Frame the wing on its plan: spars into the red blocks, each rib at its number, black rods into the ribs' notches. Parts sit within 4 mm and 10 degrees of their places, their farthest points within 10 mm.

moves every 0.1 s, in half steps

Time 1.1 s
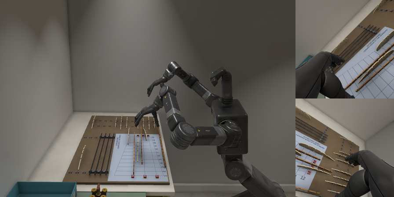C518 R522629677500600500401500513096t515488623i521606624m504606625r487607622l472604602e587615733 L508645589500600500599500487096t515512623i521394624m504394625r487393622l472396602e548624513

R502498500 L502498500
hold
Li501500500r500511501l500502501
Li502500500m501500500r500542494l502524507
Li502500500m502500500r502563467l506554496
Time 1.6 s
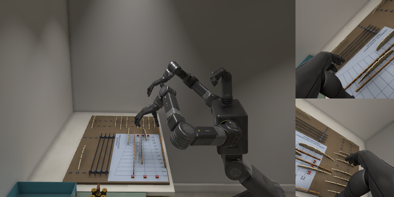C518 R522629677500600500401500513096t515488623i521606624m504606625r487607622l472604602e587615733 L508645589500600500599500487096t515512623i522395624m505394625r487424620l473412608e548624513

Lr503550448l507560468
Ll505537455
Ll501510466
Ll500500486
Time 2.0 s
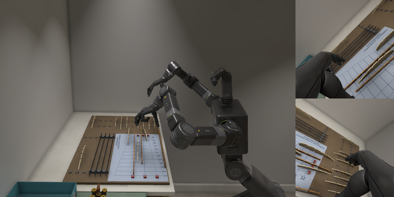C518 R522629677500600500401500513096t515488623i521606624m504606625r487607622l472604602e587615733 L508645589500600500599500487096t515512623i523394624m506394625r490461571l478462564e548624513

Lr500499495l500499494
hold
Ri501500500r500489501l500498501
Ri502500500m501500500r500458494l502476507
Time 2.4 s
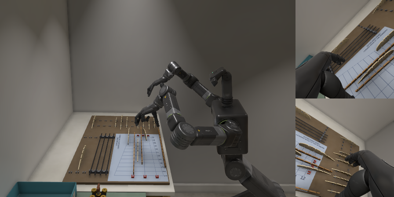C518 R522629677500600500401500513096t515488623i522605624m504606625r487599622l472602604e587615733 L508645589500600500599500487096t515512623i523394624m506394625r490460566l479461560e548624513

Ri502500500m502500500r502437467l506446496
Rm502500500r503451448l507440468
Rl505463455
Rl501490466
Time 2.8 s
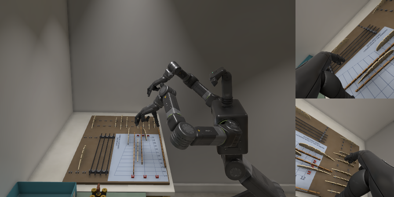C518 R522629677500600500401500513096t515488623i523606624m506606625r490540572l479538570e587615733 L508645589500600500599500487096t515512623i523394624m506394625r490460566l479461560e548624513

Rl500500486
Ri500498501r500500495l500501494
R502496498t500506501i500491501m500494500
R503492495500498502500t500511501i500486501m500488500
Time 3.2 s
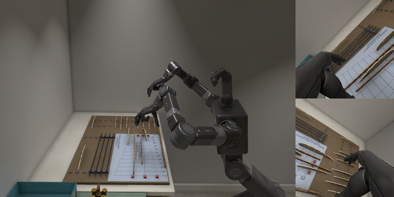C518 R522629677500600500401500513094t515491624i523599626m506603625r490540567l479539560e587615733 L508645589500600500599500487096t515512623i523394624m506394625r490460566l479461560e548624513

R503486491t500512501i501488500m500488500
R502482489501496504500t500513500i501490500m500488500
R502480486501496504500t500512500i500489500m500488500
R503476483501496506500t500513500i500489500m500488500
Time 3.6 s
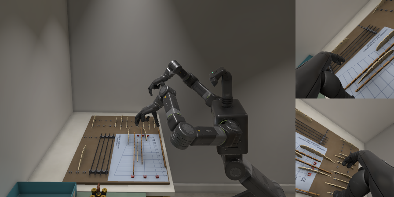C518 R522626676498600500401498511066t515506624i524585626m506588625r490540566l479539560e587614732 L508645589500600500599500487096t515512623i523394624m506394625r490460566l479461560e548624513

R503472479501494506500t500513500i500489500m500488500
R502468477499494508500t500511500i500488500m500488500
R502464475499492508500t500510500i500487500m500488500
R502460473499492508500t500509500i500487500m500488500
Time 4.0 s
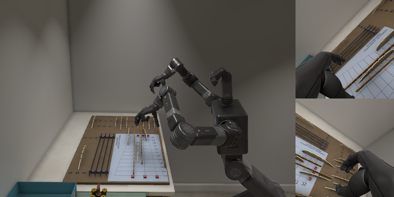C518 R522620671493600500400493506033t515521624i524568626m506571626r490540566l479539560e586612730 L508645589500600500599500487096t515512623i523394624m506394625r490460566l479461560e548624513

R502458471501492508500t500510500i500494500m500489500
R503456471502492510500t500509500i500495500m500494500
R503456469502490510500t500504500m500496500
R503456469500490510500t500499500m500499500
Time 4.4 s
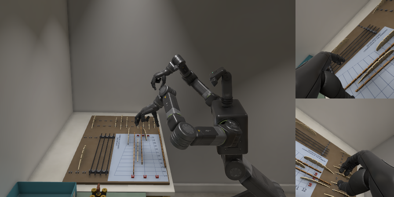C518 R522613666488599500401488501017t515530625i524562626m506562626r490540566l479539560e584608727 L508645589500600500599500487096t515512623i523394624m506394625r490460566l479461560e548624513

R503456467500490510500t500506498i499496498m500495498r500500499l500500499
R503456467500490512500t500503500i500500499m500499500r500501500
R503456467500490512500t500502500i500501500
R503456467500490510500m500502501
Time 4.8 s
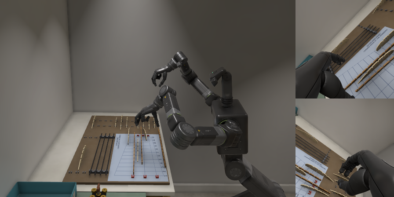C518 R522604659480598499402480494013t515533624i524561625m506561625r490541566l478539559e582604723 L508645589500600500599500487096t515512623i523394624m506394625r490460566l479461560e548624513

R503458467498488511500l501500501
R503458467498488511500
R501460469498490512500
R503460469500490510500r500499500
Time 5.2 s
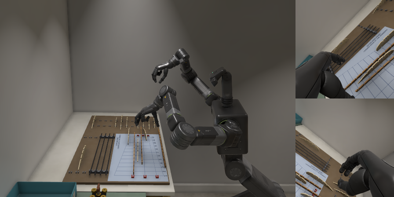C518 R521597653474596496404473487013t515533624i524561625m506561626r490541566l479539560e581601720 L508645589500600500599500487096t515512623i523394624m506394625r490460566l479461560e548624513

R503464471500490510500
R504468473499492508500
R502472475499492508500
R503476479499494508500
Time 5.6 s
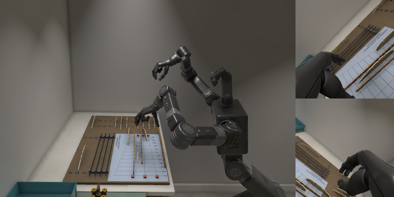C518 R521591648469595494407468482013t515533624i524561625m506561626r490540566l479539560e580599717 L508645589500600500599500487096t515512623i523394624m506394625r490460566l479461560e548624513

R501486484499494506500
R502498488499496504500
R501506492
R501508496498498502500
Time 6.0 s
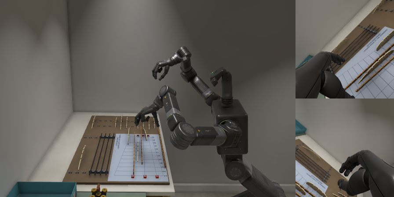C518 R521591646467594493408466480013t515533624i524561625m506561626r490540566l479539560e579598716 L508645589500600500599500487096t515512623i523394624m506394625r490460566l479461560e548624513

R502506500
hold
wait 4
R504498501
R506496501
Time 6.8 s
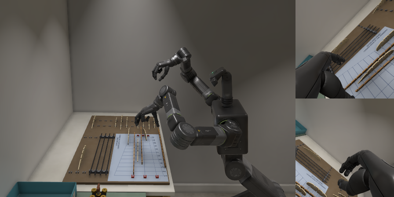C518 R521592646466594493408465480013t515533624i524561625m506561626r490540566l479539560e579599717 L508645589500600500599500487096t515512623i523394624m506394625r490460566l479461560e548624513

hold
R504496499
hold
hold
B500499501
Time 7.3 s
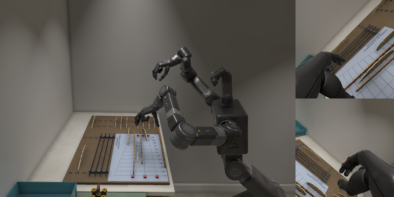C518 R521591646466594493408465480013t515533624i524561625m506561626r490540566l479539560e579599717 L508645589500600500599500487096t515512623i523394624m506394625r490460566l479461560e548624513

B500493508
B500481520
B501468533
B501456545
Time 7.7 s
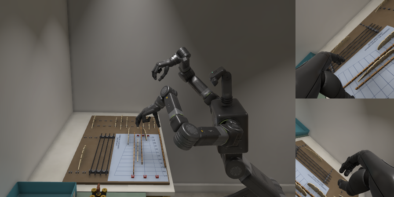C518 R521591644467594492409466476013t515533624i524561625m506561626r490540566l479539560e575599721 L509645587501600501600500491096t515512623i523394624m506394625r490460566l479461560e554624516

B502447555
B503439563
B504436568
B504435569
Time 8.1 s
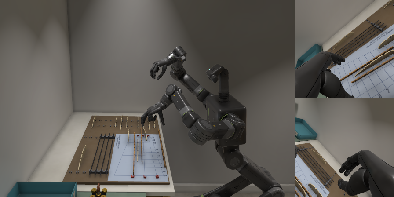C518 R518591650468594486414465462013t515533624i524561625m506561626r490540566l479539560e558599733 L516645591500600500600500507096t515512623i523394624m506394625r490460566l479461560e573624527

B504435569
B503440563
B502445558
B502455547
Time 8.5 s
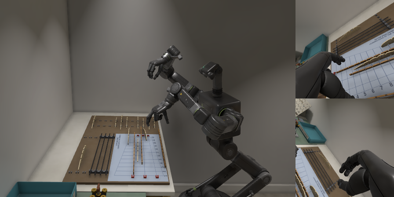C518 R513591654472594479424465445013t515533624i524561625m506561626r490540566l479539560e538599741 L523645596500600500596500528096t515512623i523394624m506394625r490460566l479461560e591624542

B501465537
B501478524
B500491511
hold
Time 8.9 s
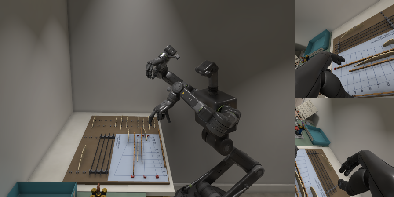C518 R511591654474594477429465439013t515533624i524561625m506561626r490540566l479539560e529599743 L525645597500600500593500536096t515512623i523394624m506394625r490460566l479461560e598625549

hold
hold
hold
hold
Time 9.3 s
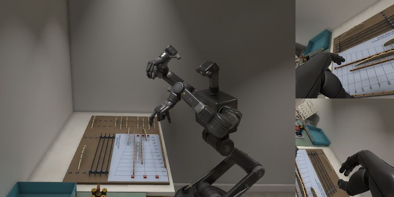C518 R512591653473594478429465439013t515533624i524561625m506561626r490540566l479539560e529599743 L526645596500600500594500535096t515512623i523394624m506394625r490460566l479461560e597624549

hold
hold
hold
L499500502t500495501i500509501m500506500
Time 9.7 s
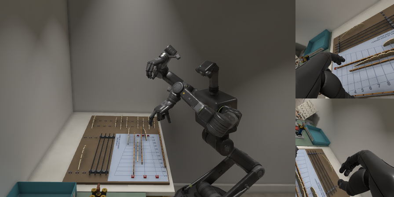C518 R511591653474594478429465439013t515533624i524561625m506561626r490540566l479539560e529599743 L526645597500600500594500535096t515512623i523394624m506394625r490460566l479461560e597624549

L497504503502502501500t500489501i500514501m500511500
L492508506t500489501i501513500m500512500
L487510506501504503500t500487500i501511500m500512500
L485514507503504503500t500488500i500512500m500512500
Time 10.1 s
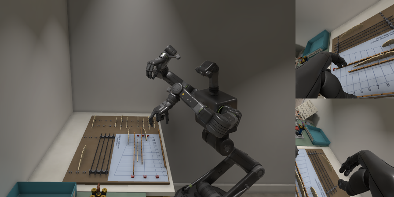C518 R511591653474594478429465439013t515533624i524561625m506561626r490540566l479539560e529599743 L524647597500600501594500534075t515499624i524411625m506408625r490460566l479461560e596625549

L482516509503506503500t500488500i500513500m500512500
L480520510505506504500t500488500i500512500m500512500
L477522511505508504500t500489500i500512500m500512500
L473526512505508504500t500490500i500512500m500512500
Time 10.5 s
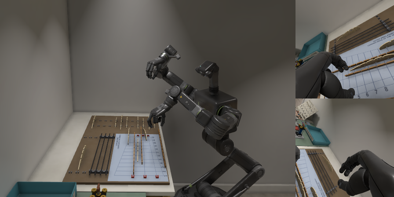C518 R511591653474594478429465439013t515533624i524561625m506561626r490540566l479539560e529599743 L520651599498600504595501530044t515484624i524427625m506423625r490460566l479461560e595628549

L470528515505508504500t500491500i500512500m500512500
L467532516507508504500t500490500i500505500m500511500
L467534516506510506500t500490500i500504500m500505500
L468534514506510506500t500499500
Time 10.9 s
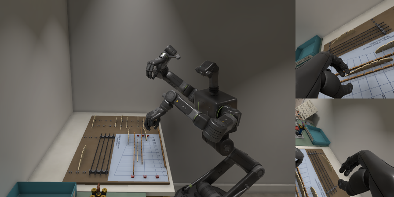C518 R511591654474594478429465439013t515533624i524561625m506561626r490540566l479539560e529599743 L514656601496600508597502526022t515474625i524437626m506436626r490460566l479461560e593633550

L468534514505510504500t501491497i499507498m500506498r500500499l500500499
L468534514507508504500t500498500i500501500m500502500r499500500
L468536514507510504500t500494499i500502499m500502499r500500499
L470536515507510504500t501485495i499506498m500506497r500499498l501500498
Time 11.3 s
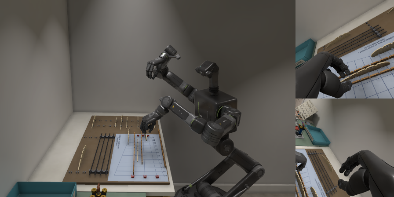C518 R511591654474594478429465439013t515533624i524561625m506561626r490540566l479539560e529599743 L507664605494599512598504519012t516467624i524441625m506439625r490460566l478461559e590638551

L470536513505508504500t500501500i500499500m501500500r500499500l501500500
L470536513507508504500t500495499i499502500m500503500r500500499l500500499e489520507
L470536513507508504500t499508503i501494502m500496502r500500501l500500501
L470536513507508504500r500500501l500500501
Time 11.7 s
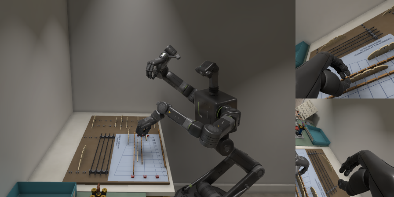C518 R511591654474594478429465439013t515533624i524561625m506561626r490540566l479539560e529599743 L501671607492598517599506513005t516462623i523442625m506442624r490460565l479461558e588642552

L473534512505508504500
L475530511505508504500i500499500
L480526510
L485524507503504503500
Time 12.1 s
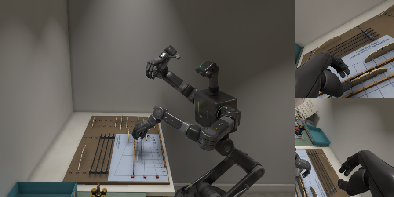C518 R511591654474594478429465439013t515533624i524561625m506561626r490540566l479539560e529599743 L496677609491597521599507508013t515467624i524439625m506439625r490460566l479461559e586647554

L489522507
L495520502502502501500
L497518501
L500512500
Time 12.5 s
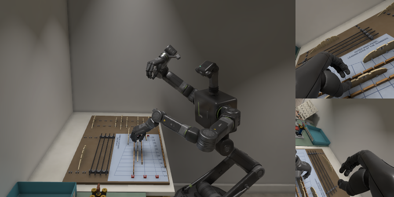C518 R511591654474594478429465439013t515533624i524561625m506561626r490540566l479539560e529599743 L494682610491597522599507507013t515467624i524439625m506439625r490460566l479461559e586649555

L502508501
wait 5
L502496501
hold
L504496501
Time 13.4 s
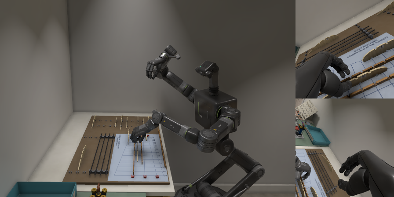C518 R511591654474594478429465439013t515533624i524561625m506561626r490540566l479539560e529599743 L494683610491597522599507507013t515467624i524439625m506439625r490460566l479461559e586650555

hold
hold
hold
L500510500
